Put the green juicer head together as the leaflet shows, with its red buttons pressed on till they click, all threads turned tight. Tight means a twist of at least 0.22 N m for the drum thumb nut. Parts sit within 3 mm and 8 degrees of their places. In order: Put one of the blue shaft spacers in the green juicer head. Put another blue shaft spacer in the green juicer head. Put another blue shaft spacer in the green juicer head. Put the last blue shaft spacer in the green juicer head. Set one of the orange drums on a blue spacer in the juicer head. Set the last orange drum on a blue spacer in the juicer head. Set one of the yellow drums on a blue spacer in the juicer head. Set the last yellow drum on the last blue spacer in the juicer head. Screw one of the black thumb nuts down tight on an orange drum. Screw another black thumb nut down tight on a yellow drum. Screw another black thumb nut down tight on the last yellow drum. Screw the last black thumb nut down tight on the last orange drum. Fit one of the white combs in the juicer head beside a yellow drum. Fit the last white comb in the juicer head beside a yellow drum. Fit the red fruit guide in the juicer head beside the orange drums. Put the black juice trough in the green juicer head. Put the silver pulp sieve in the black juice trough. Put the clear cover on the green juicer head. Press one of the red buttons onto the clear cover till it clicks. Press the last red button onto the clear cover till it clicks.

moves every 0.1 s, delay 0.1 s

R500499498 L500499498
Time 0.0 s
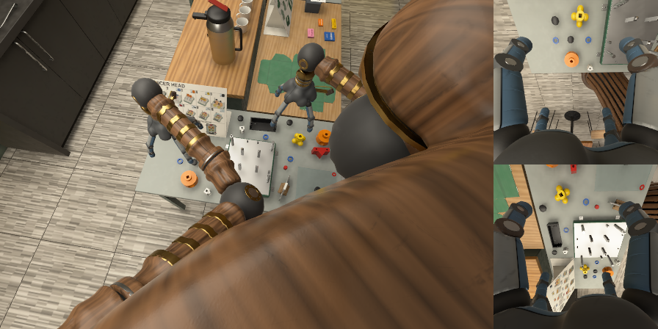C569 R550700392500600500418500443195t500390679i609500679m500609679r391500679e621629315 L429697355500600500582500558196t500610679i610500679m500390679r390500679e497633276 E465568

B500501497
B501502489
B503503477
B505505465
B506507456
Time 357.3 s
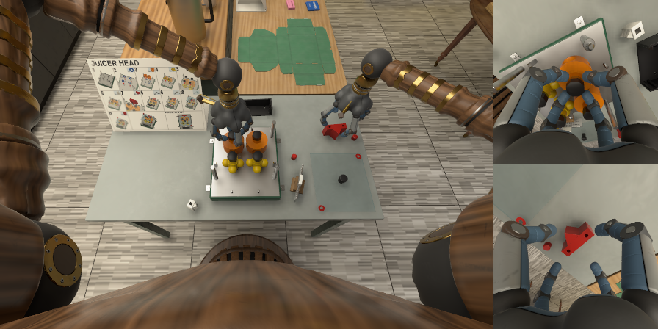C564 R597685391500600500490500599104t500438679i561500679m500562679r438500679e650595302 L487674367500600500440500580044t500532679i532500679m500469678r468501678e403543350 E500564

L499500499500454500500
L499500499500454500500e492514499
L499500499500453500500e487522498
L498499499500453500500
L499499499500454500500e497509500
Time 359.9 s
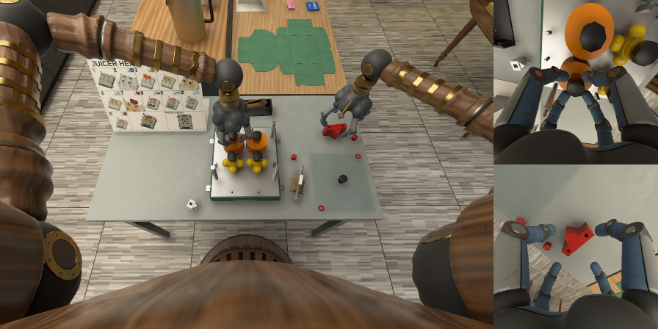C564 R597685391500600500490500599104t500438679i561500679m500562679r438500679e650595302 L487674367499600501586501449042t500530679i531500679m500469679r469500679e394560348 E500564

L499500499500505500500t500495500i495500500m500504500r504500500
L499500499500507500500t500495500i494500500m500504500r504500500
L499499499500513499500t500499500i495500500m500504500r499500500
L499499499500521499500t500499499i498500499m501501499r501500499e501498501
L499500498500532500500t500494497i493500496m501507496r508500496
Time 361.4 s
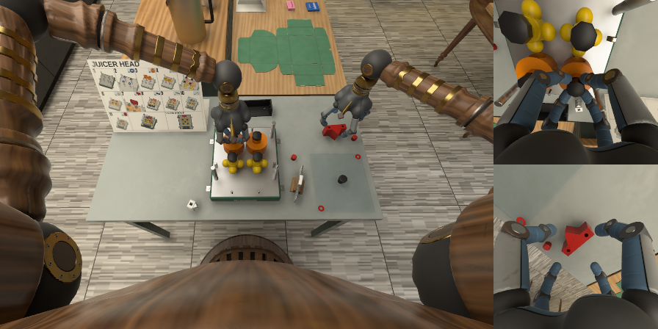C564 R597686391500600500490500599104t500438679i561500679m500562679r438500679e650595302 L487675366500600500419500441031t500525678i524501678m500474678r474500678e398552350 E500564

L499498499500546500500e503496501
L499499499500546500500e503495501
L499499499500546500500e503496501
L499498499500547500500e503497501
L499499500500547499500e503497501
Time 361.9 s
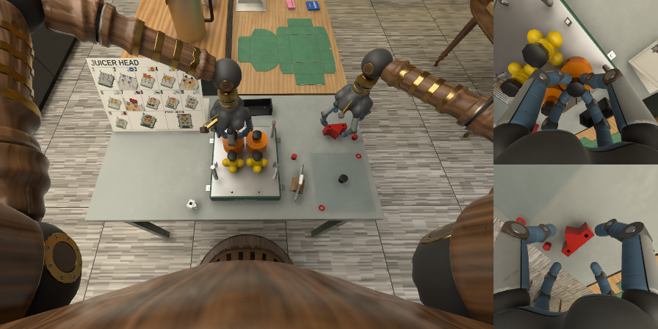C564 R597685391500600500490500599104t500438679i561500679m500562679r438500679e650595302 L486674366500600499404500526031t500525678i524500678m500474678r474500678e399549350 E500564

L499499500500546499500
L499498499500546500500e503497501
L500498499500546500500
L500499499500546500500e506499502
L500498499500547500500
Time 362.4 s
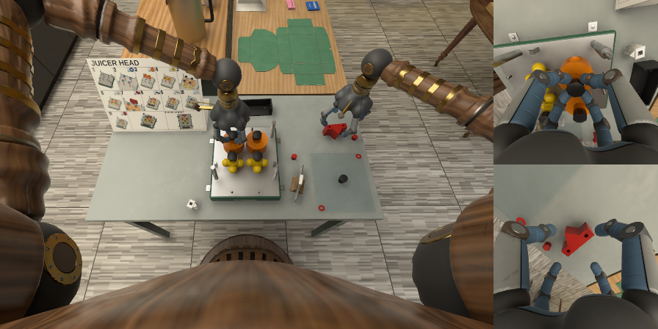C564 R597685390500600500490500599104t500438679i561500679m500562679r438500679e650595302 L486674366500600499452501588031t500525678i525500678m500474678r474500678e400547350 E500564

L500498499500547500500m498516492r515501492e503497501
L500499499500546499500
L500499499500546500500e502498501
L499498499500546500500
L500499499500546500500e503497501
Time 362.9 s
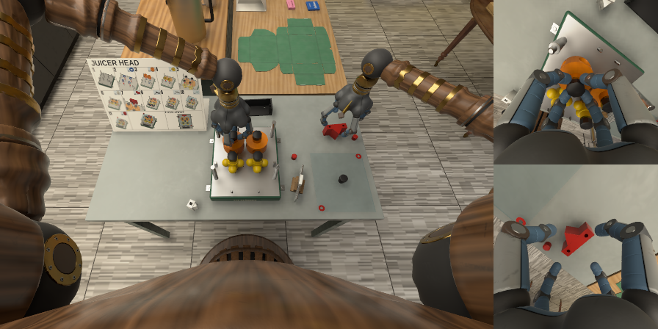C564 R597685390500600500490500599104t500438679i561500679m500562679r438500679e650595302 L487674367499600499539501592031t500525678i525500678m500474678r474500678e402546350 E500564

L500499499500547500500
L499498499500547500500e504498501
L499498499500542499500
L499499498500535500500e504496501
L499498498500522500500e506492501
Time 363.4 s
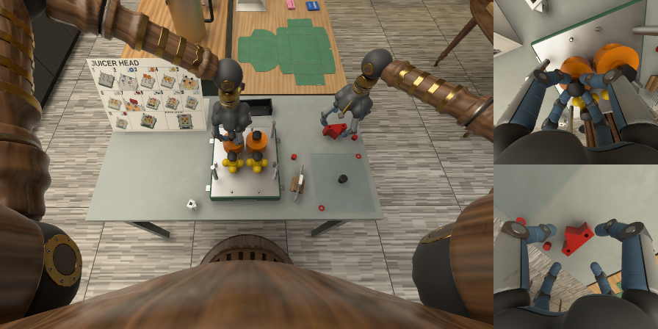C564 R597685390500600500490500599104t500438679i561500679m500562679r438500679e650595302 L487674367499600500595501532031t500525678i524500678m499474678r474500678e403543351 E500564

L499498499500509500500
hold
hold
L499498498500498500500t500489495i485500493m499515493r514501494
L499498498500495500500t500495498i493500497m499507497r506501497
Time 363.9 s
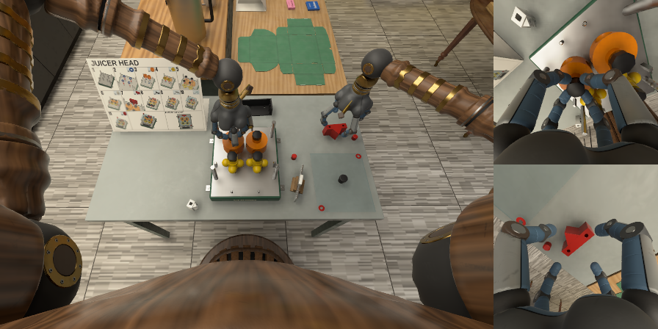C564 R597685390500600500490500599104t500438679i561500679m500562679r438500679e650595302 L487674367499600500598501519031t500525678i524500678m499474678r474500678e404542351 E500564

L499499498500488500500t500501500i500499500m499500500r499500500
L499499498501480500500i501500500m499499500e502502501
L499499498501469500500t500502500i501500500m499498500r498500500
L499499498500459500500t500502500i502500499m500498500r498500500
L499500499500454500500t500503500i503499499m500497500r496500500e489521499
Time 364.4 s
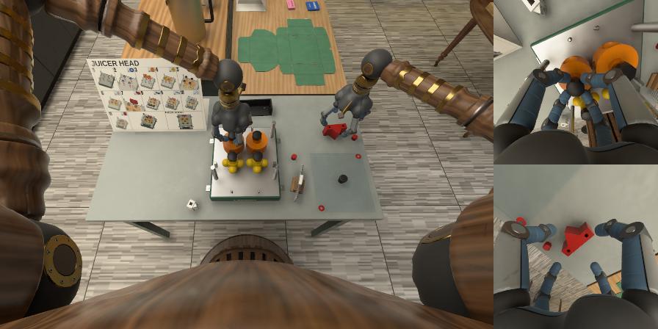C564 R597685391500600500490500599104t500438679i561500679m500562679r438500679e650595302 L487674366499600500578501563036t500527679i527501679m499472678r472500678e403544351 E500564

L499500499500453500500m500498500r499500500
L498500499500453500500
L499499499500454500500t500502500i502500500e498506500
L500499499500454500500m500499500r499500501
L500499499500454500500t500502500i502500501e499505500
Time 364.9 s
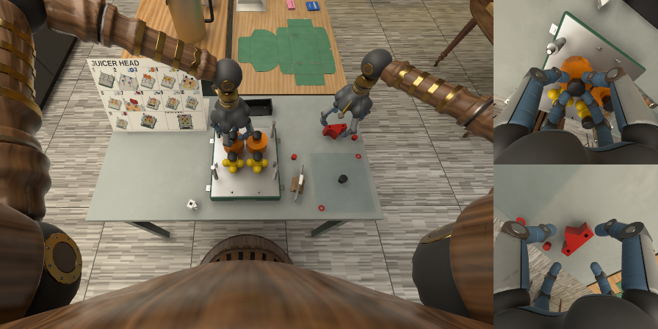C564 R597685390500600500490500599104t500438679i561500679m500562679r438500679e650595302 L487674366500600499508501600041t500530679i530500678m499470678r470500678e399550350 E500564

L499500499500454500500r498500501
L499499499500454500500m501499501e499506500
L499499499500453500500
L499499499500453500500e499505500
L499500498500454500500
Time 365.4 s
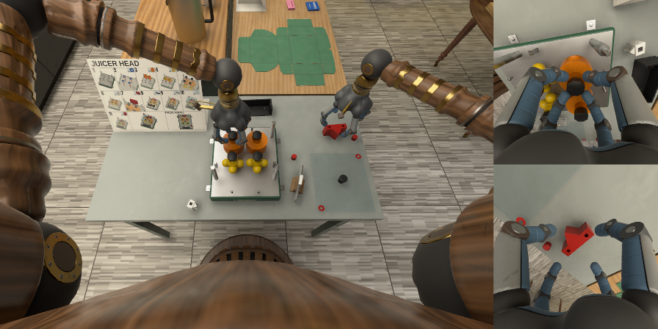C564 R597686390500600500490500599104t500438679i561500679m500562679r438500679e650595302 L487675367500600499421501561044t500531679i532500679m500468679r469500679e397553349 E500564

L499500499500454500500
L499500499500454500500e497509499
L499499499500454500500
L499499499500453500500e500507500
L499499499500453500500
